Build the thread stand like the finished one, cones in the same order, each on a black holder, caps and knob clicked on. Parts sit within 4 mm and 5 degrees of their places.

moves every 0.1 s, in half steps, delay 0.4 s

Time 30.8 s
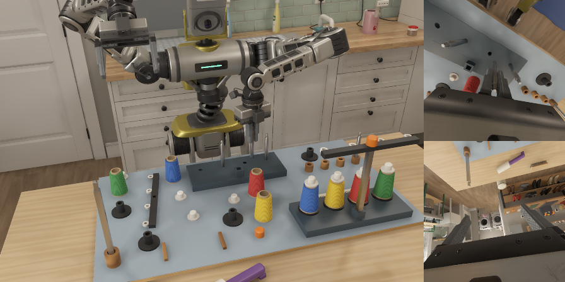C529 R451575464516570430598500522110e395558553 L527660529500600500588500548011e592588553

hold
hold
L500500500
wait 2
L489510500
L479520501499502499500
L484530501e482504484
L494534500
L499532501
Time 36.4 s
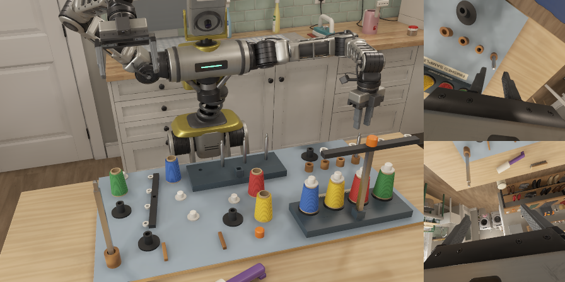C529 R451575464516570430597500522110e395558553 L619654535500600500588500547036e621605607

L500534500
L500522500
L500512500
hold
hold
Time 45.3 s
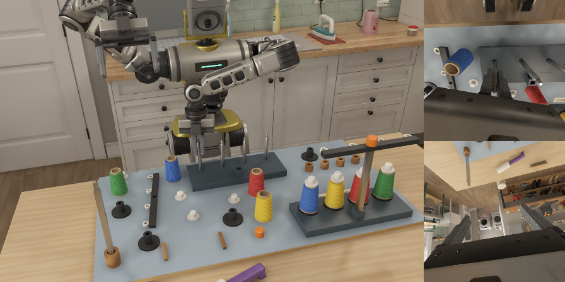C529 R451575464516569430597500522110e395558553 L484666522501600494600498497011e551591536

L508496500506500500500
L503498500
hold
hold
hold
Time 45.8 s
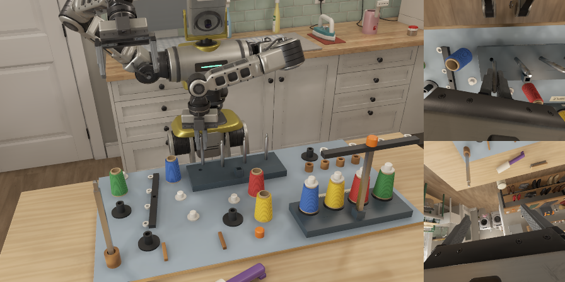C529 R451575464516570430597500522110e395557553 L486661522500600499600500497011e555590536

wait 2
L487512501497500500500
L477524500496500501500
L483534500
L494538500
L500534500
L500528500e496506499
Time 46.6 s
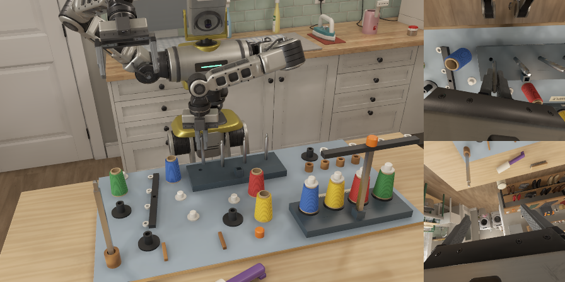C529 R451575464516570430597500522110e395557553 L486662522500600499600500497011e554590536

L500516500e497500500
hold
hold
hold
L500500500500500500519
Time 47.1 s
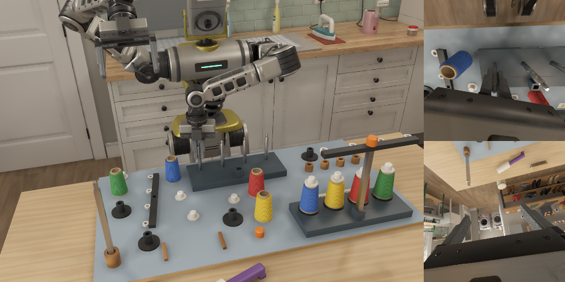C529 R451575464516570430597500522110e395558553 L483671522500600498600500497011e551594535

hold
hold
hold
hold
hold
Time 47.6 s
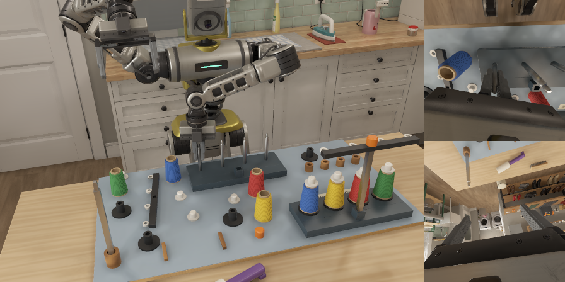C529 R451575464516570430597500522110e395557553 L483671522500600498600500497025e551594535

L500480500
L500458500
L503434497
L504422490
L513436470497500500500
L521464451496500499500
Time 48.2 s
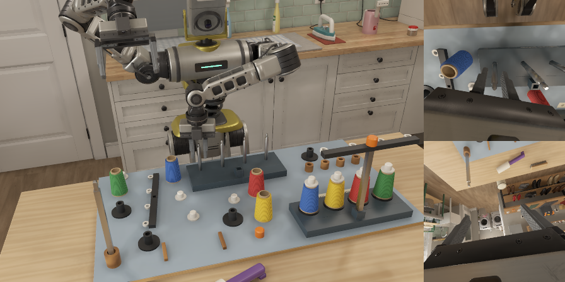C529 R451575464516570430597500522110e395558553 L483668522500600498600500497030e552593535

L533496431496500499500
L537520418494500500500
L540534412493500501500
L538538414493500501500
L538538414494500500500
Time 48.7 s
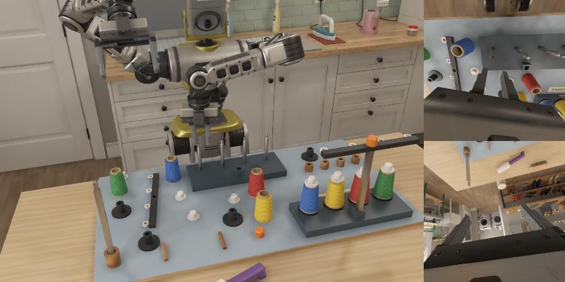C529 R451575464516570430597500522110e395558553 L487653513500600496600500497030e555587537

L538538414493500499500
L537538415492500500500
L538538417492500500500
L536534422
L530528434494500500500
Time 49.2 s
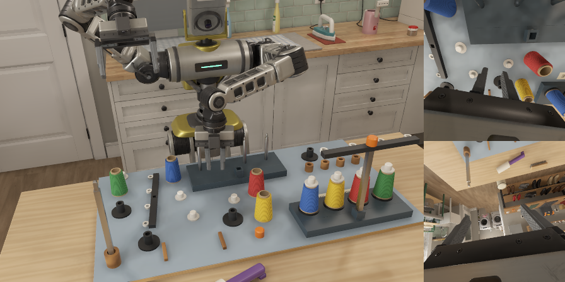C529 R451575464516570430597500522110e395557553 L498663490500600491600500497030e557595535

L520520452
L511512472
L504506487497500500500
hold
L500500500
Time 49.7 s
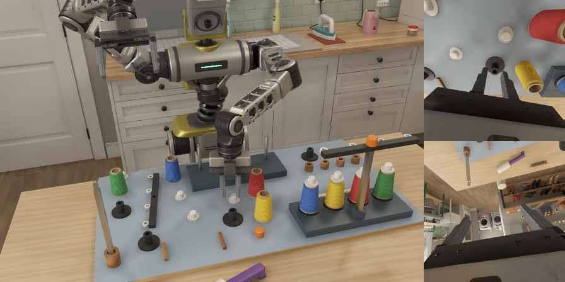C529 R451575464516570430597500522110e395557553 L508672469500599486600500497030e553605533

hold
hold
L499514499500500500514
L497530494
L497540494
L499540493
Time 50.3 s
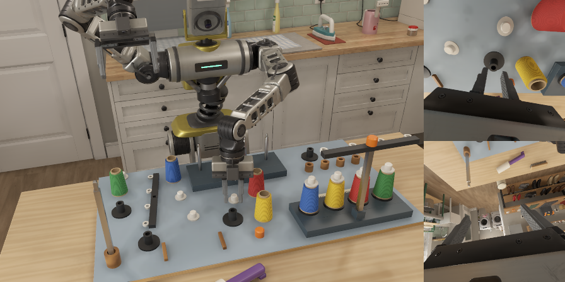C529 R451575464516570430597500522110e395557553 L509673467500599484600500497030e551607533

L499532496
L499522499
L501510499
hold
L500500500
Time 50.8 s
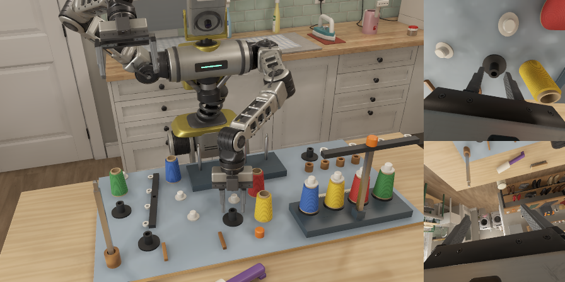C529 R451575464516570430597500522110e395558553 L509682465500599485600500497044e549612533

hold
L500500500500500500472
hold
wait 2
L500496500
L500480503500500500492
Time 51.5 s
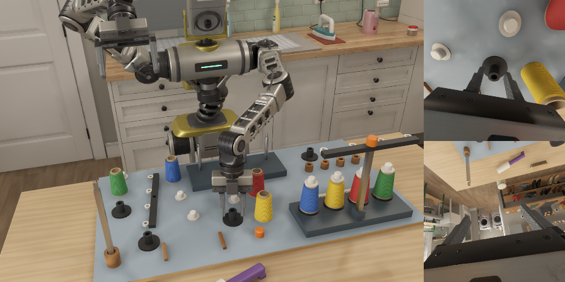C529 R451575464516570430597500522110e395558553 L509683465500599484600500497035e548614533

L503460511
L508444537e548444503
L513438564
L518442581
L520448588
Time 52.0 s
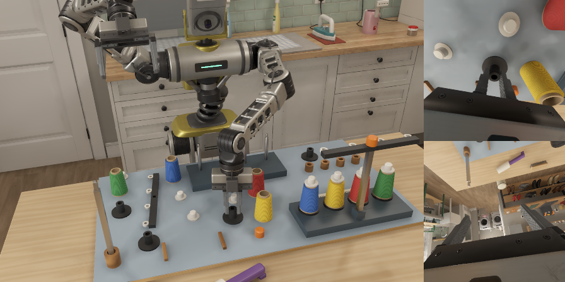C529 R451575464516570430597500522110e395558553 L509681466500599484600500497023e548613533

L520452591
L520452591
L520452591
L520452591
L520454591
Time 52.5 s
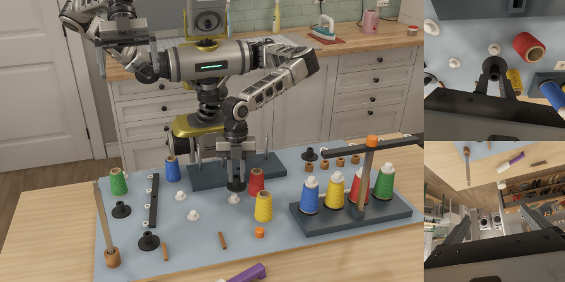C529 R451575464516570430597500522110e395558553 L513665485500599484600500497023e566597537

L520454588e541460541
L518456583
L517462574
L511474551
L506484531
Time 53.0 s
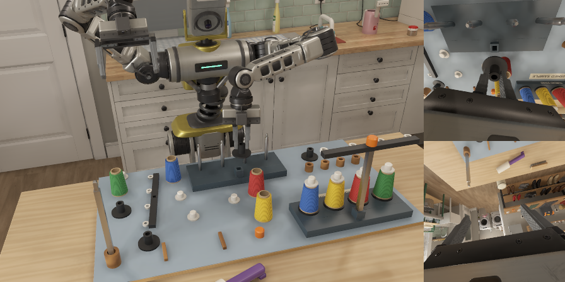C529 R451575464516570430597500522110e395558553 L518652510499599484600500497023e582585547

L503492514
hold
hold
hold
hold
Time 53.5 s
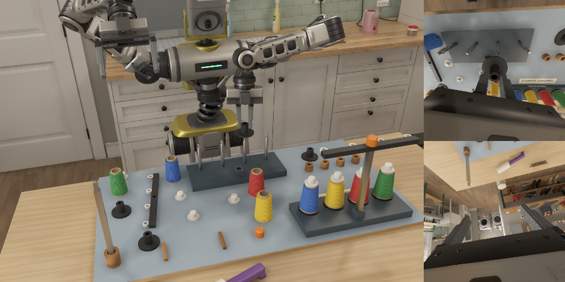C529 R451575464516570430597500522110e395558553 L521644524500599484600500497023e589579555

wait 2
L500510514
L501518527
L501520527
L501522521
L501526513
L500528506e497504494
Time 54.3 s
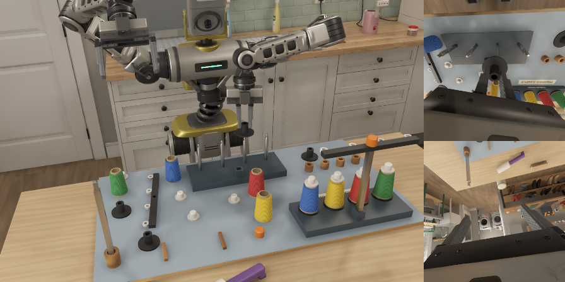C529 R451575464516570430597500522110e395558553 L521646526500599484600500497023e589579556

L499530501
L500534500
L500546500
L500556500
L500564500
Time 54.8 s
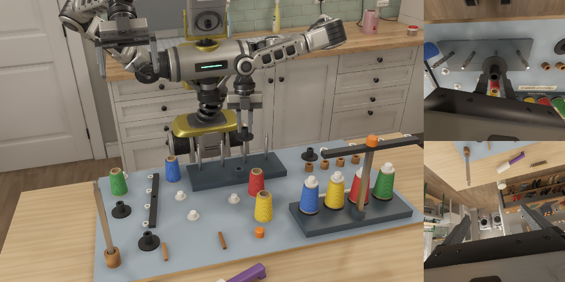C529 R451575464516570430597500522110e395557553 L521653530500599484600500497023e590581555

L500566500
L500558500
L500546500e490520487
L500532500
L500520500
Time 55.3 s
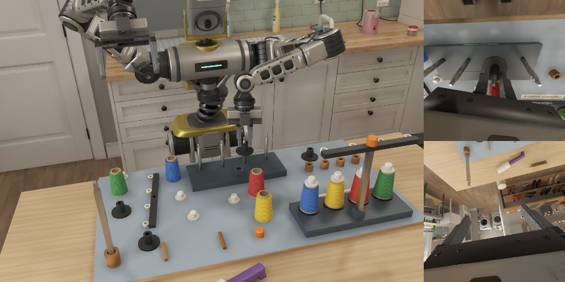C529 R451575464516570430597500522110e395557553 L521667530500599485600500497023e589587551

L500510500
hold
hold
L500504500500500500515
hold
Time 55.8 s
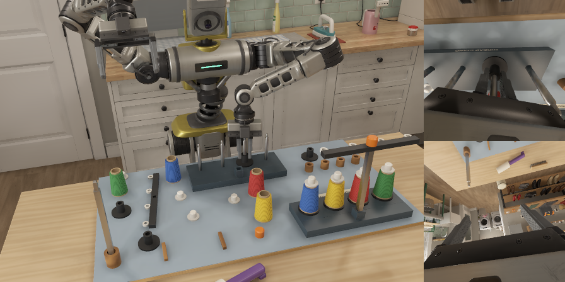C529 R451575464516570430597500522110e395558553 L521677530500599484600500497023e587593547

hold
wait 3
L500480503
L500456506
L501430510
L503412511
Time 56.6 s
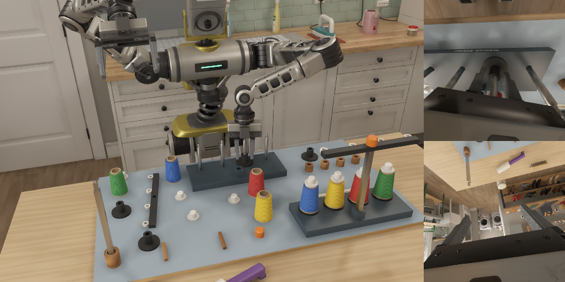C529 R451575464516570430597500522110e395558553 L521678530500599484600500497038e587594547

L504410513
L513422513503498500500e517458537
L538448513504494499500
L565474517506492500500
L585496520507490501500
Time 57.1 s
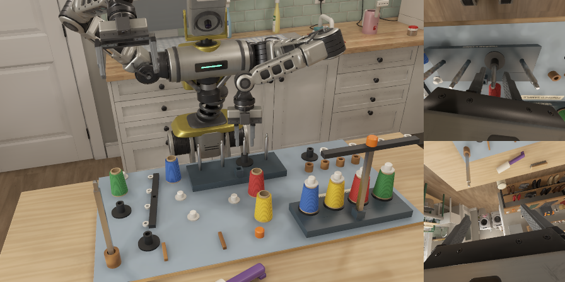C529 R451575464516570430597500522110e395558553 L522663532500599484600500497038e589586552

L596508520506488500500
L598520519507488499500e565536579
L595530519508488500500e555540581
L592538519508488500500
L589544519507488499500
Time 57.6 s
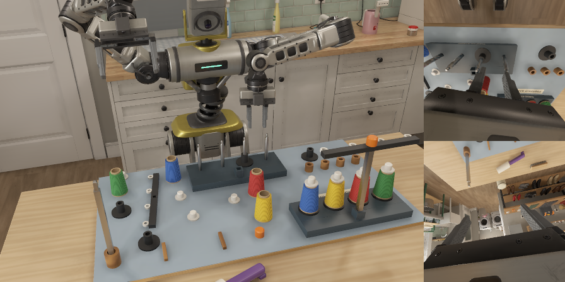C529 R451575464516570430597500522110e395558553 L535651537500599488600501502038e602583566

L586548516507488499500
L583552516506490500500
L575550516506492500500
L565544514504492499500
L545532509503494500500
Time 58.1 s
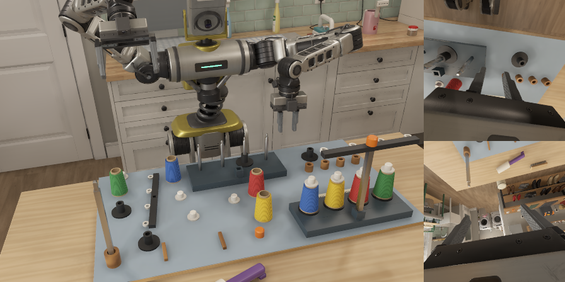C529 R451575464516570430597500522110e395558553 L561660542500600495599500514038e617596589

L527520504503496500500
L513508501
hold
L500500500
hold
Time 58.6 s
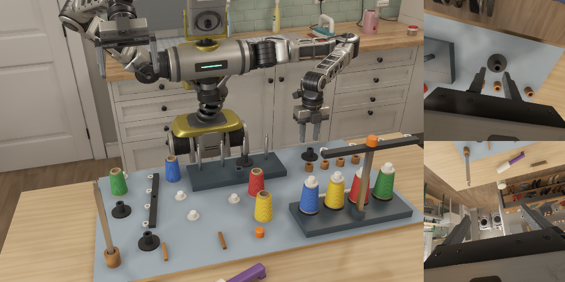C529 R451575464516570430597500522110e395558553 L580672546500600500598500522038e621606605

hold
L499514499500500500507
L499530499
L499536499
L500536500
L500530500
L500522500
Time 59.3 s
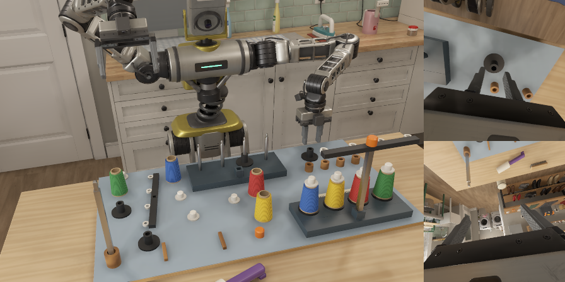C529 R451575464516570430597500522110e395557553 L581674546500600501597500522045e621607605

hold
hold
hold
L500500500497500500471
hold
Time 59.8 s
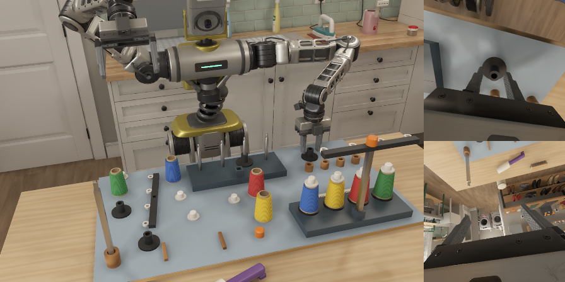C529 R451575464516570430597500522110e395557553 L581683546500600501597500522045e621608603

L500500500500500500500
hold
L499494499
L494484497500500500492
L480468491
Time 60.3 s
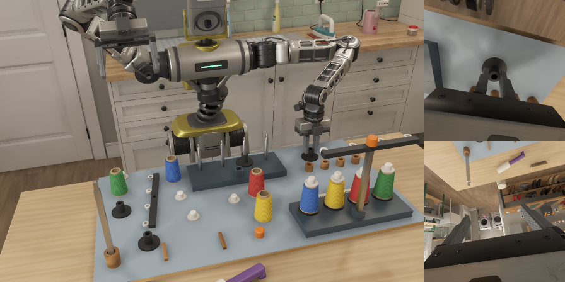C529 R451575464516570430597500522110e395557553 L581683546500600499597500522023e621608603

L460450486
L443436480
L434428476
L429424474
L429422474
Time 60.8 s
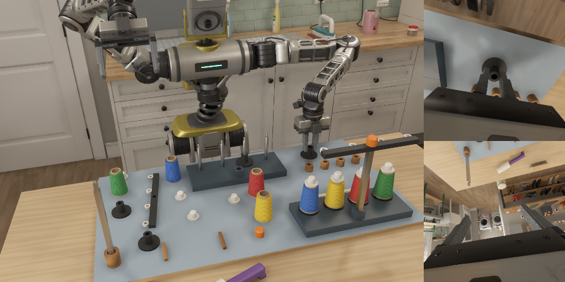C529 R451575464516570430597500522110e395557553 L579680545500600500597500522023e621607602

L434426476e468446439
L438430477
L451444482
L468464487
L482482493
